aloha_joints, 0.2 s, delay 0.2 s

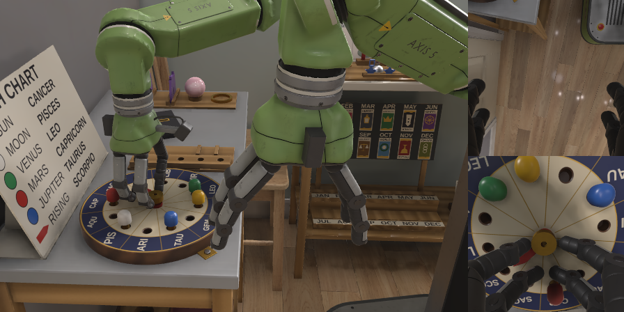R joints -22 53 -2 30 150 98 103, 624 27 45, 0 0 -100, 35 94 0, 29, tips 17 -23 146, 18 22 146, -18 11 145, -18 -10 146. L joints 20 -22 72 66 120 153 97, 453 312 171, 5 -6 -100, -100 2 -6, 126, tips 18 74 147, 18 -74 147, -18 -74 147, -18 74 147. Torso joints 747. Camera 563 709 474, -12 -87 -47, -99 13 0
[0.348, -0.383, 1.265, 1.155, 2.103, 2.672, 1.686, 1.00, 0.018, 0.074, 0.147, 0.018, -0.074, 0.147, -0.018, -0.074, 0.147, -0.018, 0.074, 0.147, -0.392, 0.932, -0.029, 0.525, 2.617, 1.716, 1.794, 0.23, 0.017, -0.023, 0.146, 0.018, 0.022, 0.146, -0.018, 0.011, 0.145, -0.018, -0.010, 0.146, 0.747]

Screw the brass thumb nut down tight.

[0.348, -0.383, 1.265, 1.155, 2.103, 2.672, 1.686, 1.00, 0.018, 0.074, 0.147, 0.018, -0.074, 0.147, -0.018, -0.074, 0.147, -0.018, 0.074, 0.147, -0.393, 0.905, -0.002, 0.551, 2.601, 1.753, 1.777, 0.27, 0.018, -0.025, 0.146, 0.018, 0.025, 0.147, -0.018, 0.023, 0.146, -0.018, -0.024, 0.146, 0.747]
